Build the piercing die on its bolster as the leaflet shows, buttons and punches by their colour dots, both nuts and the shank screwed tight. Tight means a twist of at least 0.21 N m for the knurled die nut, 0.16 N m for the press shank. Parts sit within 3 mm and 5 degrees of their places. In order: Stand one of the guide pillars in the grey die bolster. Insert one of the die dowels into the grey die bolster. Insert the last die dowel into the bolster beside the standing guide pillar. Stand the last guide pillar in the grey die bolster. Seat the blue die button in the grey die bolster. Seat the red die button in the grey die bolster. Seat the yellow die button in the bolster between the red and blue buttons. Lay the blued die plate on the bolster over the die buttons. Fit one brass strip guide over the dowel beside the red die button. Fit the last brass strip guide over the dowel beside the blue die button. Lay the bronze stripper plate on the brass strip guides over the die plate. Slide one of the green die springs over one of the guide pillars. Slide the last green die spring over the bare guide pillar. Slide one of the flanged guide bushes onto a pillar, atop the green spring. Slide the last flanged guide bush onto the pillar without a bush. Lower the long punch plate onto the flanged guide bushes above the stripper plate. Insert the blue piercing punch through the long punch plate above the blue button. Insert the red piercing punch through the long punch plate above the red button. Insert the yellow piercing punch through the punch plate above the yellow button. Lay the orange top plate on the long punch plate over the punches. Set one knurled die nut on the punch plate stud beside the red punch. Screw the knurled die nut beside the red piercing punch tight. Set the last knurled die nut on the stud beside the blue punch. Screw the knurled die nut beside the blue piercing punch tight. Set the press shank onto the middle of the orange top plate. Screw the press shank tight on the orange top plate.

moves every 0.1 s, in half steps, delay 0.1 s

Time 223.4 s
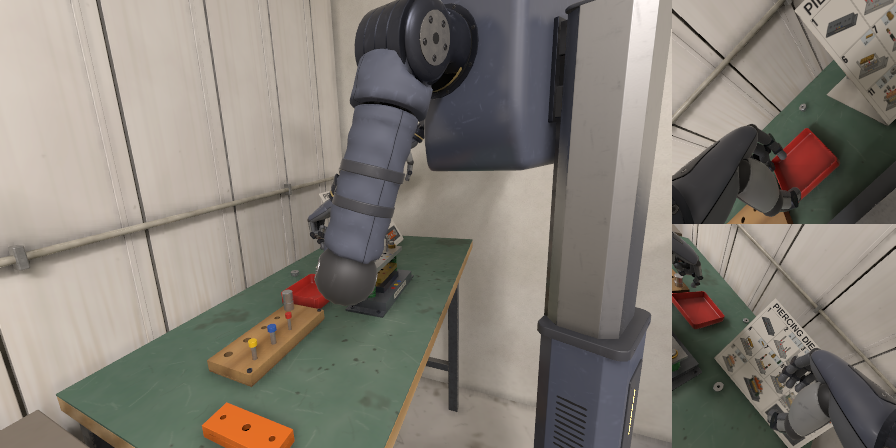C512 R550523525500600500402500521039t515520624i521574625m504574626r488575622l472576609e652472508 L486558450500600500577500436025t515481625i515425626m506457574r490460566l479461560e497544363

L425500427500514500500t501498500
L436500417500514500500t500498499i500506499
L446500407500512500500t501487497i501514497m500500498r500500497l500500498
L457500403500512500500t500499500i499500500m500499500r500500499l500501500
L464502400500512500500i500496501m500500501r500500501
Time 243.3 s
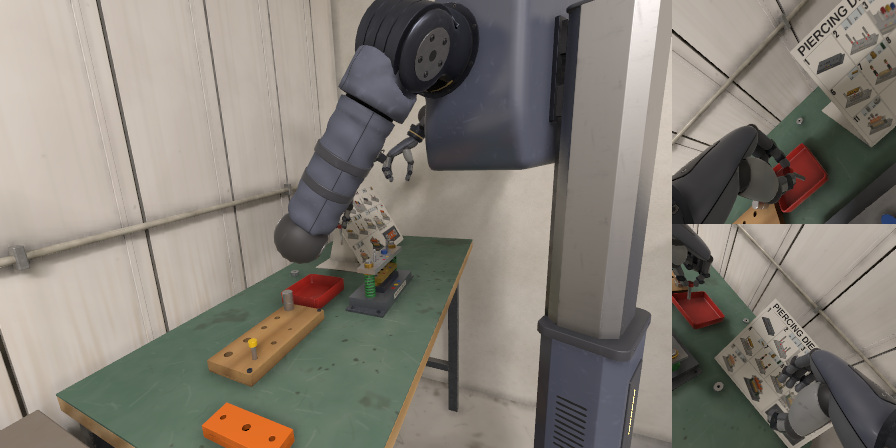C512 R550523525500600501402500521039t515520624i521574625m504574626r488575622l472576609e652471508 L497546461500600500579500439001t515463624i516440625m507455563r490458556l478458551e479534384

L540492494504504501500e602554491
L547498481500500500500e663576473
L565504462e656556469
L576512461e611530466
L566524469e567514465
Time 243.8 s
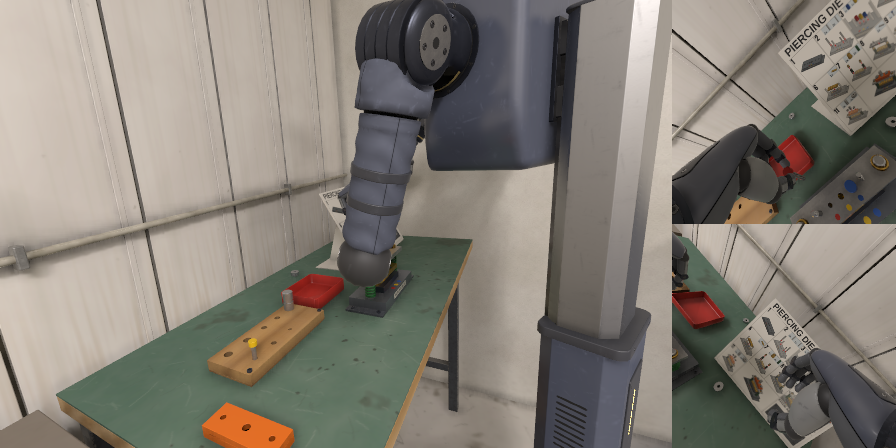C512 R550523525500600500402500521039t515520624i521574625m504574626r488575622l472576609e652472508 L511545455500600500579500439001t515463624i516440625m507455563r490458556l478458551e505545381

L543532480e531506468
L522534490e512504474
L509528496e502502480
L502514498
hold
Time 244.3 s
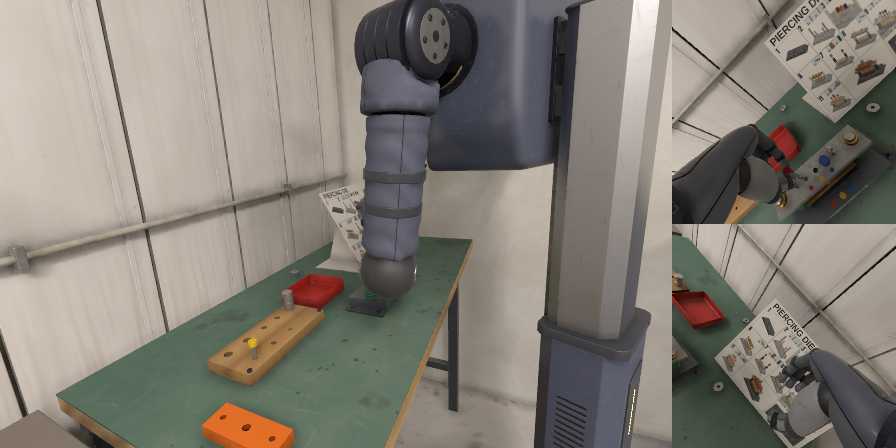C512 R550523525500600501402500521039t515520624i521574625m504574626r488575622l472576609e652472508 L520553452500600500579500439001t515463624i516440625m507455563r490458556l478458551e515548373

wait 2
L500502498
L500506498502500502500
L500508498
L500508500502500500500
L500508500
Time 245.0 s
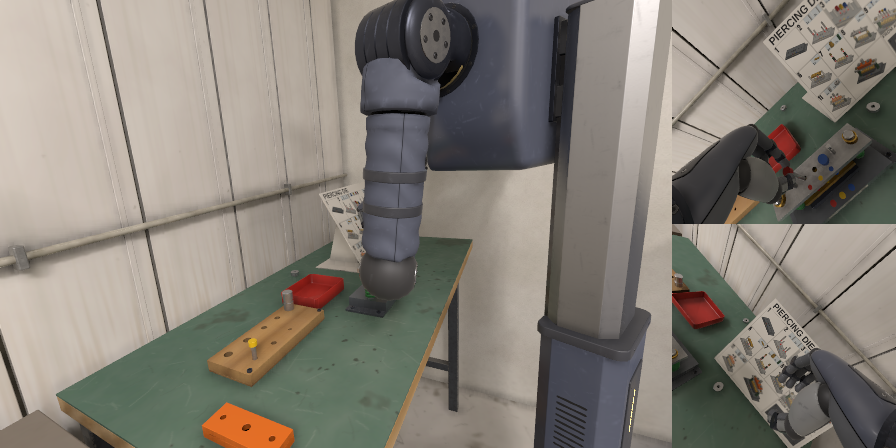C512 R550523525500600501402500521039t515520624i521574625m504574626r488575622l472576609e652471508 L520554451499600500579501439001t515463624i516440625m507455563r490458556l478458551e514548371

L500508500
hold
hold
hold
L500502500
L498506500
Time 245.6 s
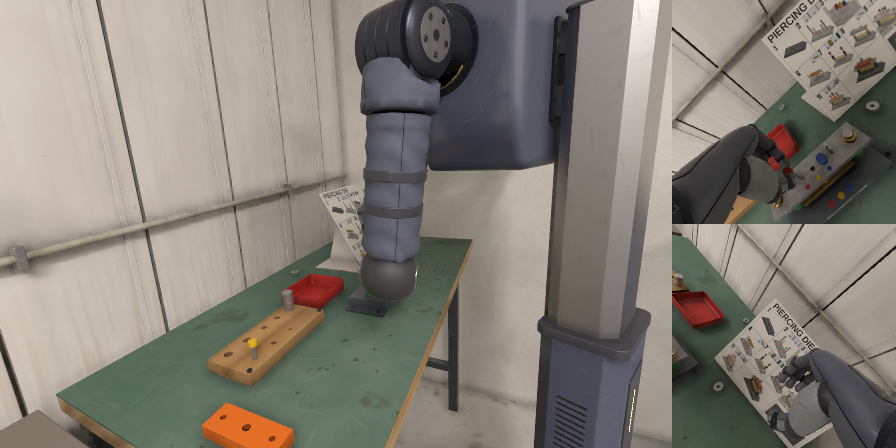C512 R550523525500600501402500521039t515520624i521574625m504574626r488575622l472576609e652471508 L520556451499600501579502439001t515463624i516440625m507455563r490458556l478458551e514548370

L498510500
L500510500
L500510498
L500510498
L500512500
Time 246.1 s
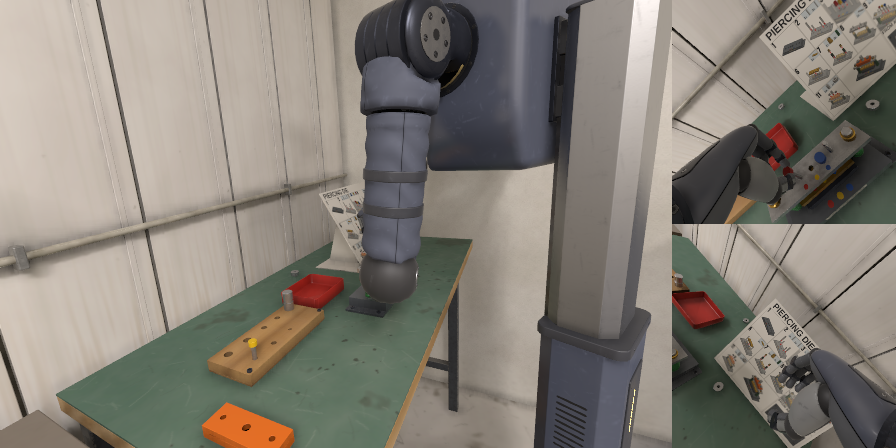C512 R550523525500600501402500521039t515520624i521574625m504574626r488575622l472576609e652471508 L520558451499600501579502439001t515463624i516440625m507455563r490458556l478458551e514548369

L500512500
L500510500
L500510500
L500510500
L500510500
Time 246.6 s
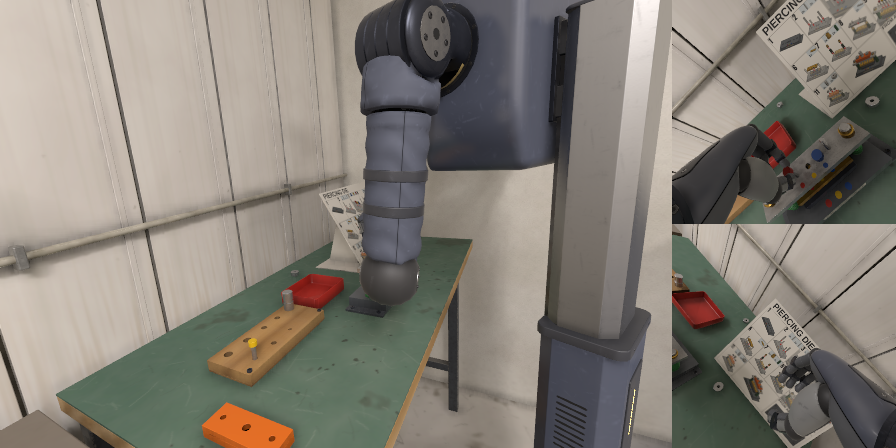C512 R550523525500600501402500521039t515520624i521574625m504574626r488575622l472576609e652471508 L520561451499600501579502439001t515463624i516440625m507455563r490458556l478458551e514548367

L500510500
L500510498
L500510498
L500510500
L500510500
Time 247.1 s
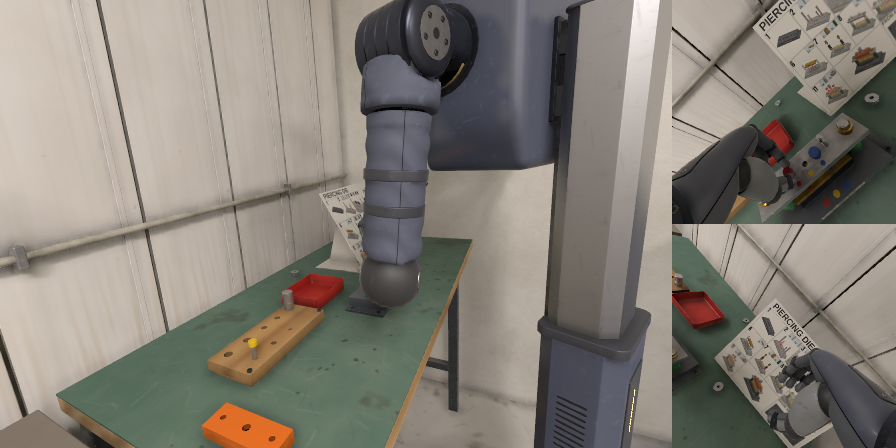C512 R550523525500600501402500521039t515520624i521574625m504574626r488575622l472576609e652471508 L520564451499600501579502439001t515463624i516440625m507455563r490458556l478458551e514548365

L500510500
L500508500
hold
hold
hold
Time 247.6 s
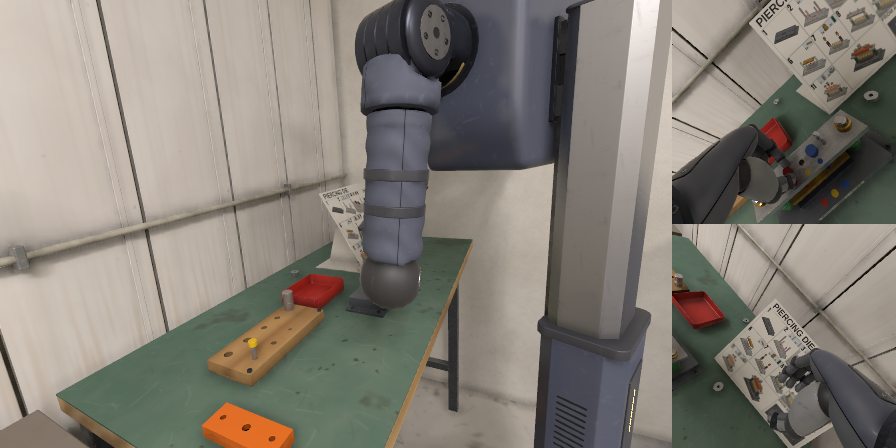C512 R550523525500600501402500521039t515520624i521574625m504574626r488575622l472576609e652471508 L520566451499600501579502439001t515463624i516440625m507455563r490458556l478458551e514548365

Lt501492498i501508498
Lt500499500i500501500
Lt500502500i500499500
Lt500503500i500498500
Lt500504499i500497499
Lt500507500i500494500m500500502r500501502l500501501
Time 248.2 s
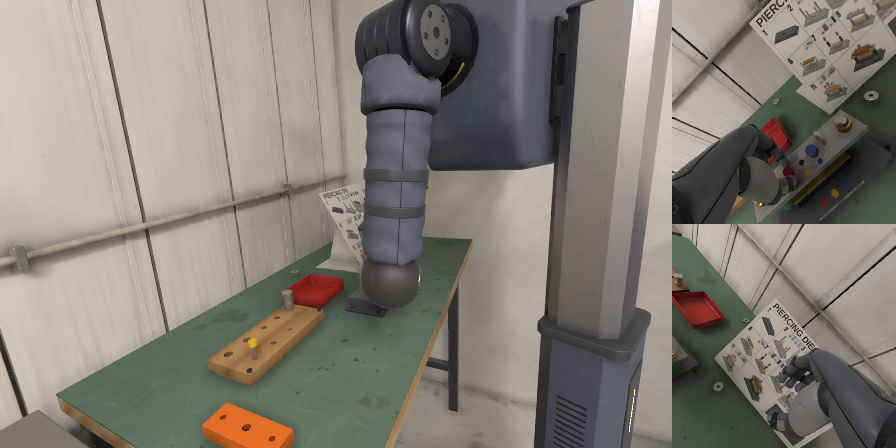C512 R550523525500600501402500521039t515520624i521574625m504574626r488575622l472576609e652471508 L520566451499600501579502439005t515466624i515438625m507455563r490458556l478458551e514548365

Lm500501506r501503503l501502505
Li500498500m500501504r500502506l500501503
Lm499500506r500501504l501502505
Lr500500503l501501504
Lm500500502r500500502
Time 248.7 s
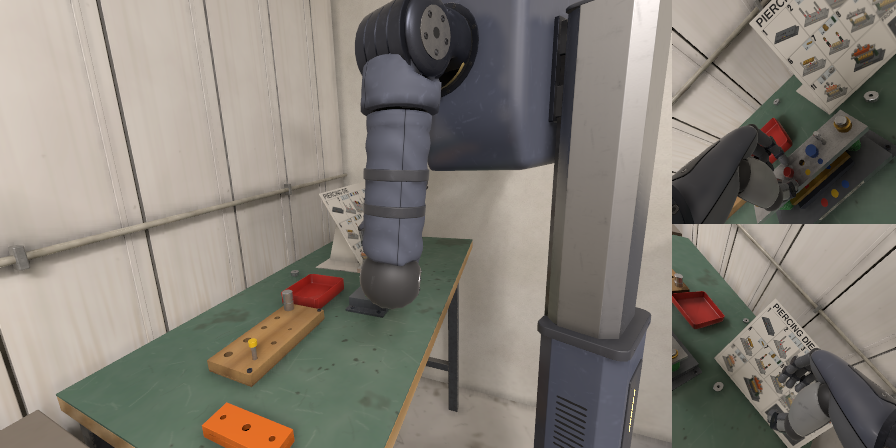C512 R550523525500600501402500521039t515520624i521574625m504574626r488575622l472576609e652471508 L520566451499600501579502439013t515473624i516433625m506456570r490460562l478460556e514548365

Lm500500502r500500502
L498488500m500500502r500500502l500500502
L498466500r500500502e496500518
L482450500m500500502r500500502e487498524
L452446504
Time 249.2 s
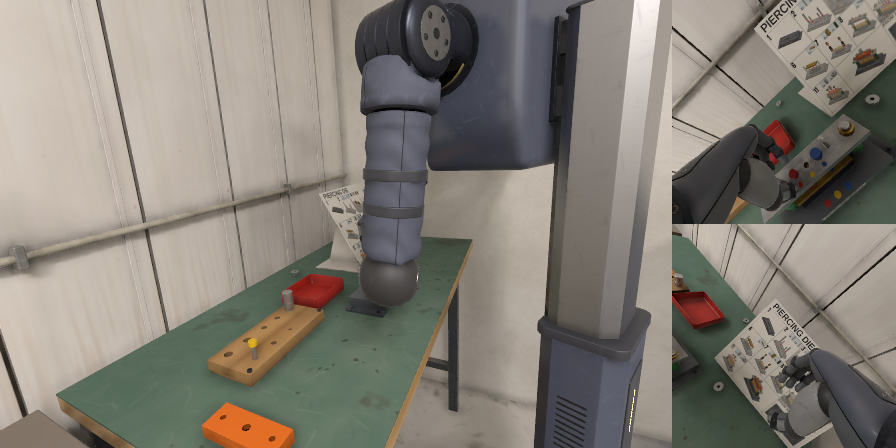C512 R550523525500600501402500521039t515520624i521574625m504574626r488575622l472576609e652472508 L519561451499600501579502439013t515473624i516433625m506456573r490460565l478461560e514548366

L423456506m500501501
L402472508
L394486509
L392494510
L392498508e440484492
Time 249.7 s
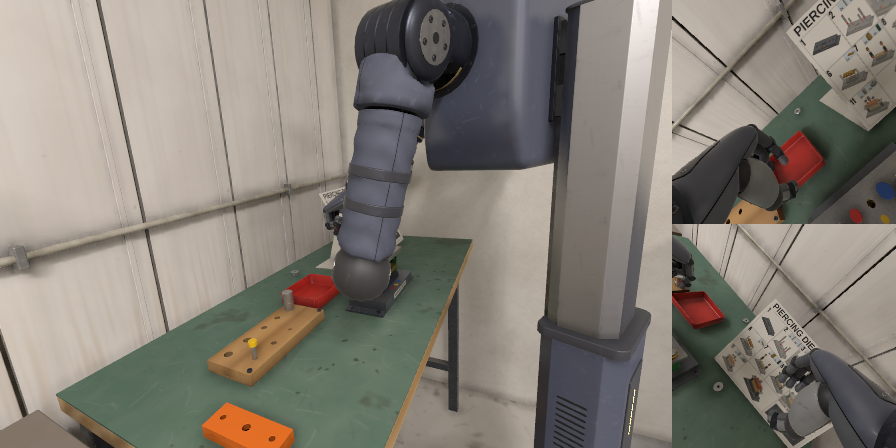C512 R550523525500600501402500521039t515520624i521574625m504574626r488575622l472576609e652471508 L499553453499600501579501439013t515473624i516434625m506457574r490460566l478461560e503546369

L393500504e441482488
L395500494500500500500e449480479
L396500478e454478466
L405500458e460478447
L419500436e468478426
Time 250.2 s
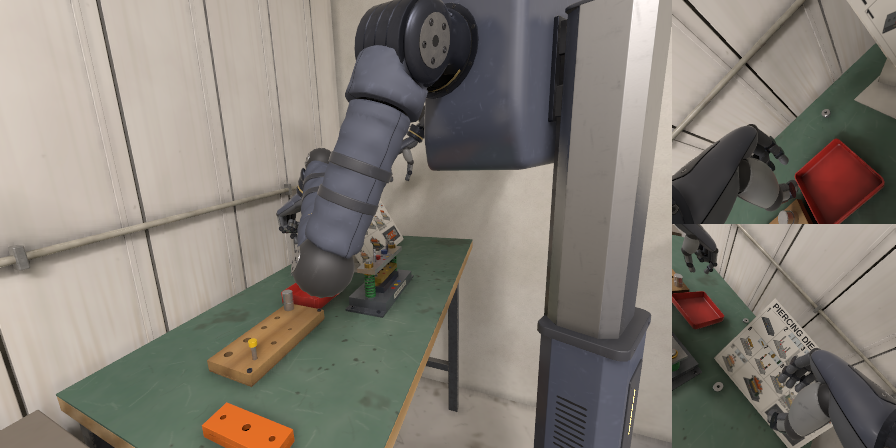C512 R550523525500600500402500521039t515520624i521574625m504574626r488575622l472576609e652471508 L467553451500600501579501439013t515473624i516434625m506457574r490460566l478461560e488541364

L438500418e480474410
L457498403
L473500396
L486500393
L491500394
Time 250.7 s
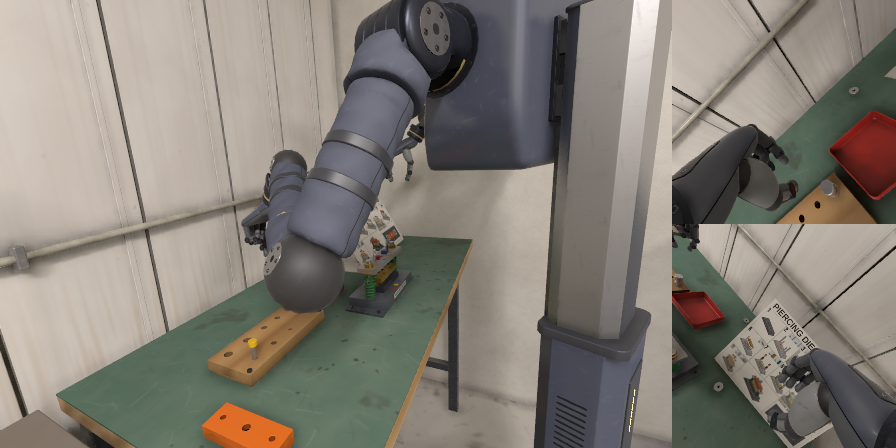C512 R550523525500600500402500521039t515520624i521574625m504574626r488575622l472576609e652471508 L454553426499600501579501439013t515473624i516434625m506457574r490460566l478461560e484533338

L493500394498498500500
L494504392
L492510392
L493524398
L495544407
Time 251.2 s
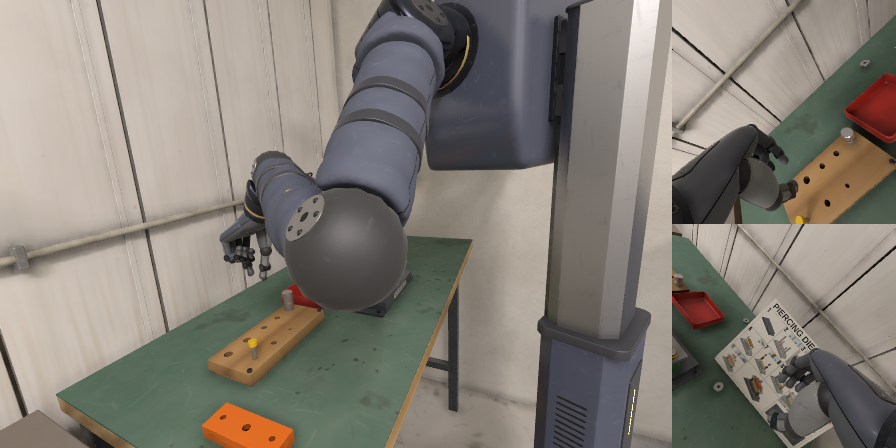C512 R550523525500600500402500521039t515520624i521574625m504574626r488575622l472576609e652471508 L452554397499600501579501439013t515473624i516434625m506457574r490460566l478461560e497518308

L496562423498500500500
L497570448
L498568471
L499558487
L499538496
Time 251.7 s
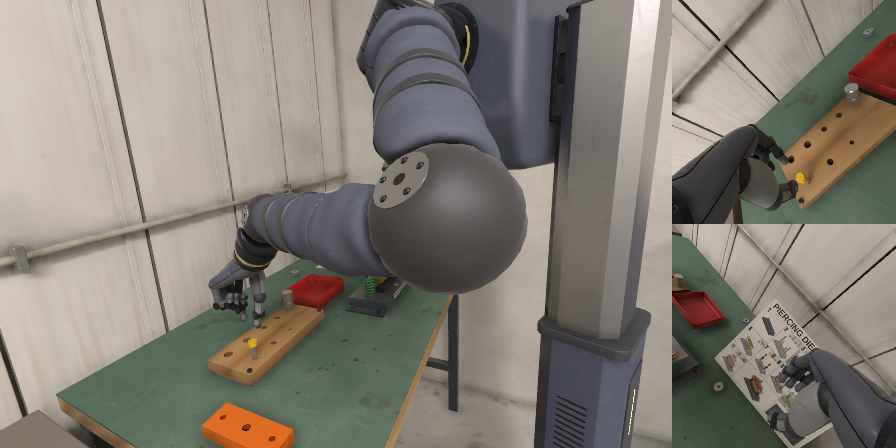C512 R550523525500600501402500521039t515520624i521574625m504574626r488575622l472576609e652471508 L451571382500600500579500439013t515473624i516434625m506457574r490460566l478461560e512511299

hold
L502502500
hold
L500500500
L498508502t500503500i499497501
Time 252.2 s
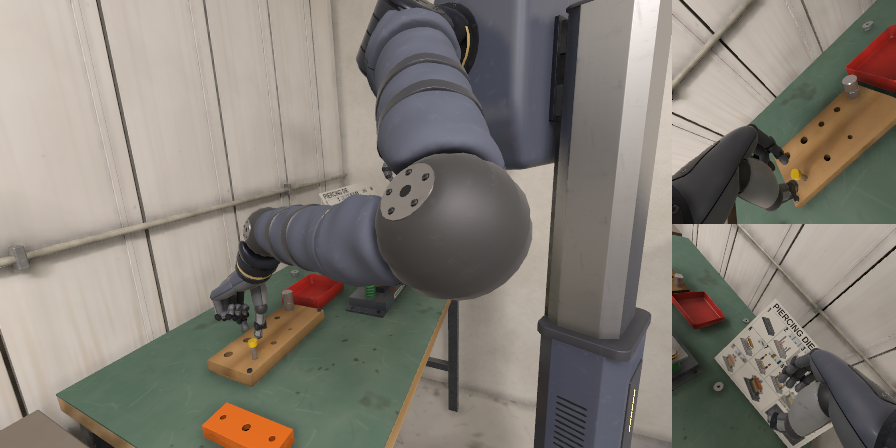C512 R550523525500600501402500521039t515520624i521574625m504574626r488575622l472576609e652471508 L451574382500600500579500439013t515473624i516434625m506457574r490460566l478461560e514513300

L498520502
L500526502t500503500
L502524502i500499500
L500518500
L500508500
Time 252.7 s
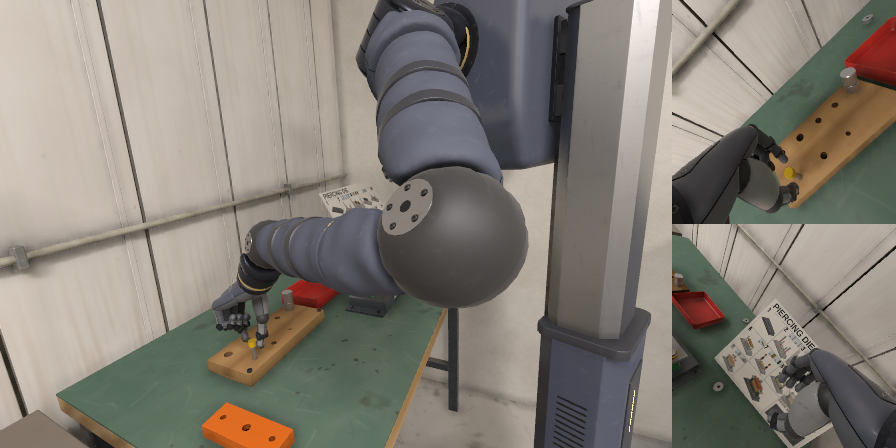C512 R550523525500600501402500521039t515520624i521574625m504574626r488575622l472576609e652471508 L451579382500600500579500439017t515476624i515431626m506457574r490460566l478461560e514515301

hold
hold
Lt500494500i500507500
hold
Li500507500
Lt500495500i501507500
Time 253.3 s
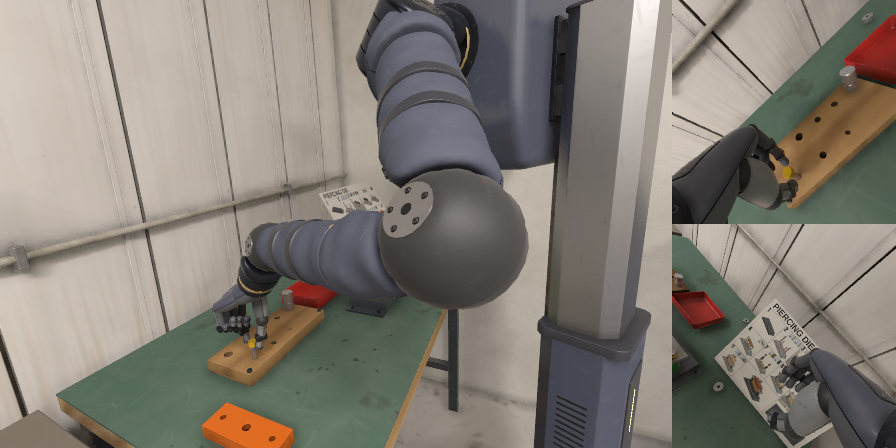C512 R550523525500600501402500521039t515520624i521574625m504574626r488575622l472576609e652471508 L451580382500600500579500439010t515471624i515436626m506457574r490460566l478461560e514515302

Lt500496500i501507500
Lt500496500i501507500
Lt500497499i500505498
Lt501490497i502511496m500500498r500499498l501500498
Lt502483494i503516493m500500497r500500497l501500497
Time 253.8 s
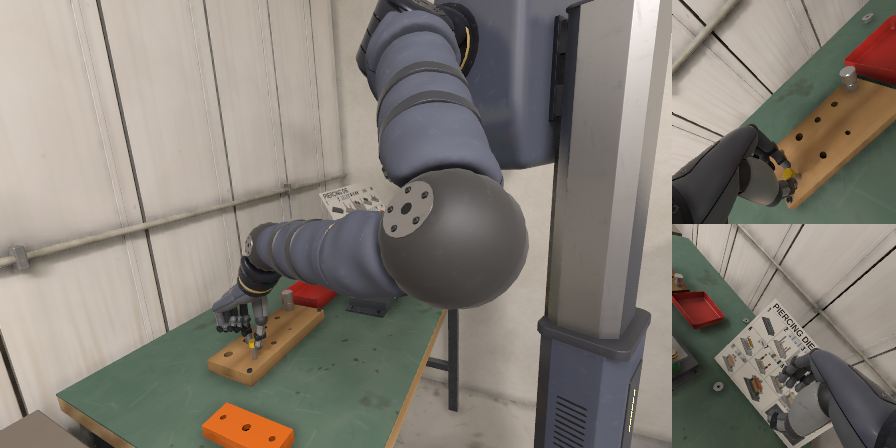C512 R550523525500600501402500521039t515520624i521574625m504574626r488575622l472576609e652471508 L451580382500600500579500439005t515469625i516442626m506457574r490460566l478461560e514515302

Lt502481493i503517493m500500497
Lt502481494i503518493m500500497r500500497l501500497
Lt502482494m500500497r500500497
Lm500500497l500500498
Lm500500497r500500497l500500498
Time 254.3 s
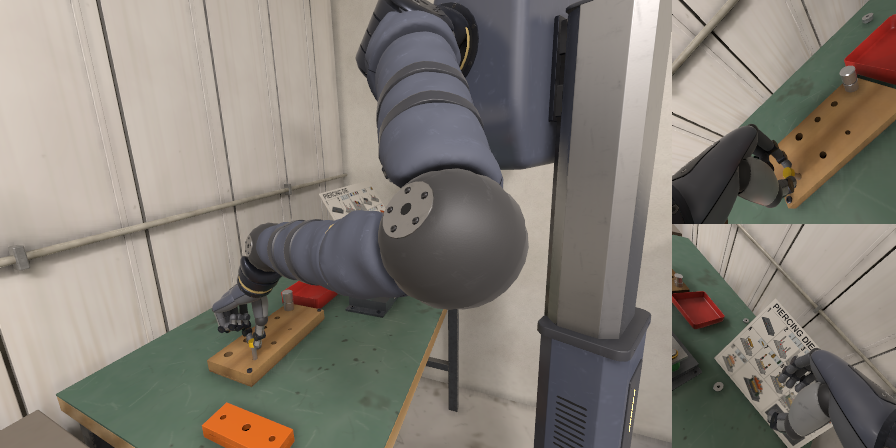C512 R550523525500600501402500521039t515520624i521574625m504574626r488575622l472576609e652471508 L451580382500600500579500439003t515467624i518442626m506456569r490460561l479461555e514515302

hold
L500490500m500500497r500499497l500499498
L500472500
L502448502
L501426504t504483495m500499498r499499499l500499498
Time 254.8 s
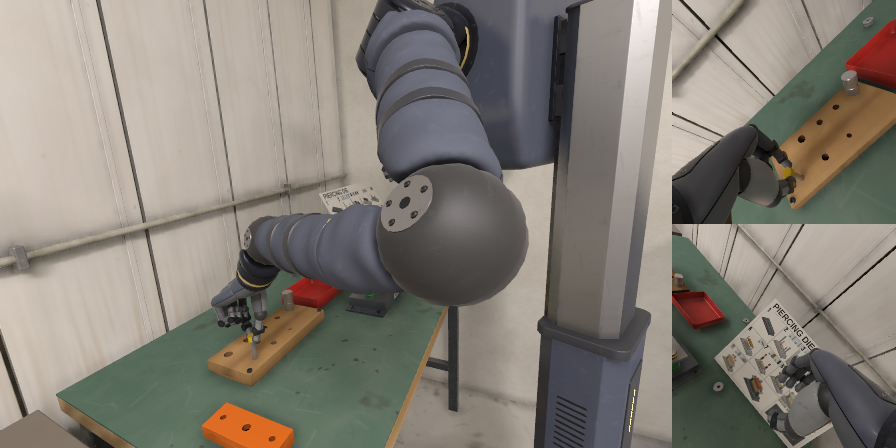C512 R550523525500600501402500521039t515520624i521574625m504574626r488575622l472576609e652471508 L451577382500600500579500439003t515467624i518442626m506456565r490459558l479460553e514514301

L504418521
L504418548
L505430575500502498500t504482494m500499499r500498499l500499499
L507450593
L509468602
